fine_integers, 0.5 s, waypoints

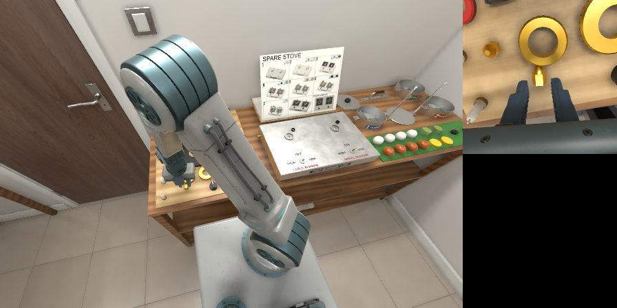R 365 241 51, 0 0 -100, -13 -99 0, 26. Base. Head -14 54. Camera -6 133 729, 57 -14 -81, -24 -97 0
36518,24116,5121,-31307,2075,-58,2600,0,0,0,-2373,9483

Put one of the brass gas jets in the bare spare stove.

36537,24074,6437,-31314,2086,-47,2600,2,0,1,-2371,9483
